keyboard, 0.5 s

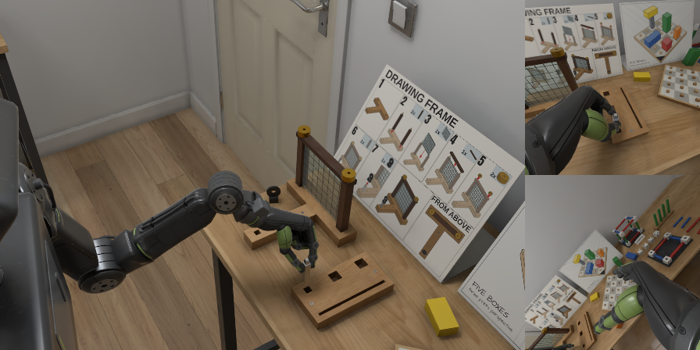R 168 703 341, 17 37 91, 92 27 -28, 96, tips 15 -12 123, 21 106 124, 4 106 125, -13 107 122, -28 104 102. L 78 955 780, 30 83 -47, -86 2 -51, 0, tips 15 -35 124, 17 -57 125, 6 -45 63, -10 -42 57, -21 -41 51. Base. Camera 1052, -1 68 74, 100 1 0

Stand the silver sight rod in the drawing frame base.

L> a57 r9 w75 i10 q3 l3 x1 ring -1 -1 -1 little 0 -1 -1
